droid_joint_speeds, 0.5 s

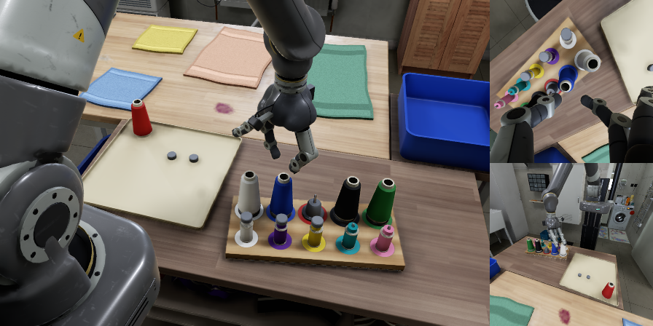R joints 0 42 -16 107 8 39 -101, 570 -122 1000, 0 -1 -100, 44 90 -1, 34, tips 0 -30 176, 30 122 159, 0 28 178, -30 122 159. Torso joints 936. Base. Camera -98 -311 1620, 68 28 -68, 39 -92 0

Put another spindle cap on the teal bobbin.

[-0.40, 0.14, 0.00, -0.14, 0.04, 0.02, 0.39, 0.78, 0.000, 0.000, 0.000, 0.000, 0.000, 0.000, 0.000, 0.000, 0.000, 0.000, 0.000, 0.000, -0.001, 0.000, 0.000, 0.000]
